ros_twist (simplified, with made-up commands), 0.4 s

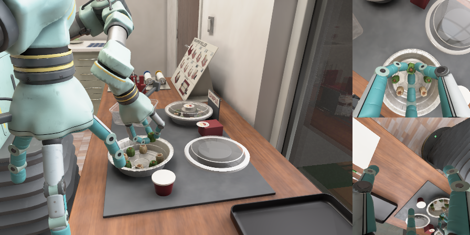R 270 -360 204, 0 0 -100, 0 100 0, 142, tips 0 -82 147, 71 41 147, -71 41 147. L 444 -35 87, 39 23 -89, 82 -53 22, 18, tips 0 17 146, 14 -8 146, -15 -8 146. Base. Camera 331 -656 425, 27 87 -41, 96 -29 2

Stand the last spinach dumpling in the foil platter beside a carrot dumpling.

right_twist: {linear: {x: -0.001, y: 0.000, z: 0.000}, angular: {x: 0.00, y: 0.00, z: 0.00}}
right_gripper: {position: 0.142}
right_thumb: {thumb_x: 0.000, thumb_y: 0.000, thumb_z: 0.000}
right_index: {index_x: 0.000, index_y: 0.000, index_z: 0.000}
right_middle: {middle_x: 0.000, middle_y: 0.000, middle_z: 0.000}
left_twist: {linear: {x: -0.001, y: 0.000, z: -0.001}, angular: {x: 0.00, y: 0.00, z: 0.00}}
left_gripper: {position: 0.003}
left_thumb: {thumb_x: 0.000, thumb_y: 0.000, thumb_z: 0.000}
left_index: {index_x: 0.000, index_y: 0.000, index_z: 0.000}
left_middle: {middle_x: 0.000, middle_y: 0.000, middle_z: 0.000}
cmd_vel: {linear: {x: 0.000, y: 0.000}, angular: {z: 0.000}}
